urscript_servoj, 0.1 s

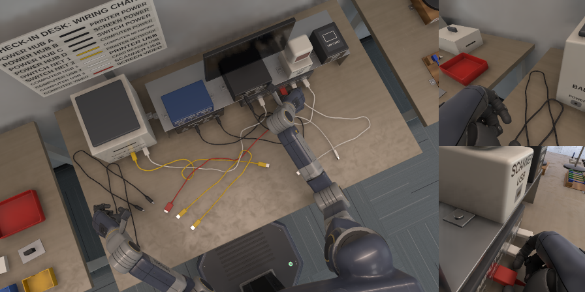R joints 38 31 -47 76 -19 -77 106, 593 -373 778, 47 1 -88, 6 -100 2, 13, tips 18 28 107, 17 68 108, 6 45 63, -10 43 56, -22 42 51. L joints 2 6 23 121 2 -80 36, 457 331 873, 38 -29 -88, -61 -79 0, 13, tips 17 -27 107, 17 -67 108, 7 -43 74, -10 -40 66, -22 -39 59. Torso joints 538. Base. Camera 302 36 1996, 17 -8 -98, -42 -91 0
servoj([0.6694, 0.5390, -0.8281, 1.3290, -0.3346, -1.3357, 1.8536]) # right
rq_move(219) # right
set_thumb([0.018, 0.028, 0.107]) # right
set_index([0.017, 0.068, 0.108]) # right
set_middle([0.006, 0.045, 0.063]) # right
set_ring([-0.010, 0.043, 0.056]) # right
set_little([-0.022, 0.042, 0.051]) # right
servoj([0.0386, 0.0972, 0.4065, 2.1038, 0.0359, -1.4045, 0.6365]) # left
rq_move(220) # left
set_thumb([0.017, -0.027, 0.107]) # left
set_index([0.017, -0.067, 0.108]) # left
set_middle([0.007, -0.043, 0.074]) # left
set_ring([-0.010, -0.040, 0.066]) # left
set_little([-0.022, -0.039, 0.059]) # left
set_torso([0.538])
set_base([0.000, 0.000, 0.0000])

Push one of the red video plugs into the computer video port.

servoj([0.7125, 0.4984, -0.8263, 1.4394, -0.3435, -1.3869, 1.7973]) # right
rq_move(217) # right
set_index([0.016, 0.070, 0.108]) # right
set_little([-0.021, 0.041, 0.051]) # right
servoj([0.0390, 0.0968, 0.4068, 2.1047, 0.0368, -1.4049, 0.6360]) # left
rq_move(219) # left
set_index([0.017, -0.068, 0.108]) # left
set_middle([0.007, -0.043, 0.075]) # left
set_little([-0.022, -0.039, 0.060]) # left
set_base([0.000, 0.000, -0.0002])
